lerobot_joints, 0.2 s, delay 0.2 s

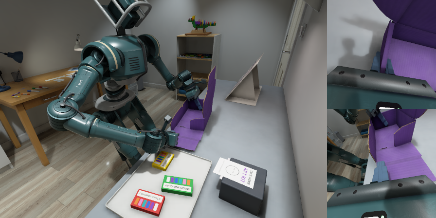R joints 40 68 -66 95 -36 57 -101, 397 -210 819, 0 91 -41, 100 0 0, 0. L joints 25 20 -43 118 11 -101 48, 453 106 814, 50 1 -86, 1 -100 0, 9. Torso joints 346. Base. Camera 640 -808 1278, -38 80 -46, 91 41 -3
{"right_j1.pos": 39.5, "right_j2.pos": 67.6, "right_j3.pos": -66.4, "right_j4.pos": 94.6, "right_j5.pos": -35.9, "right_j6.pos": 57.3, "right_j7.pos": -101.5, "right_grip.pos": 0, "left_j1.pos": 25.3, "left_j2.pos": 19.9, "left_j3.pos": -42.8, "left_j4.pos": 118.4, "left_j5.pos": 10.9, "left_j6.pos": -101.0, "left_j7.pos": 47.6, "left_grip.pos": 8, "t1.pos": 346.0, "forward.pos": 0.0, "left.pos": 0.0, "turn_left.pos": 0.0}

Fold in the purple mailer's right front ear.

{"right_j1.pos": 33.8, "right_j2.pos": 71.1, "right_j3.pos": -66.6, "right_j4.pos": 106.0, "right_j5.pos": -35.5, "right_j6.pos": 49.1, "right_j7.pos": -102.8, "right_grip.pos": 0, "left_j1.pos": 25.2, "left_j2.pos": 19.9, "left_j3.pos": -42.8, "left_j4.pos": 118.4, "left_j5.pos": 10.9, "left_j6.pos": -100.9, "left_j7.pos": 47.6, "left_grip.pos": 0, "t1.pos": 345.9, "forward.pos": 0.1, "left.pos": 0.0, "turn_left.pos": 0.0}
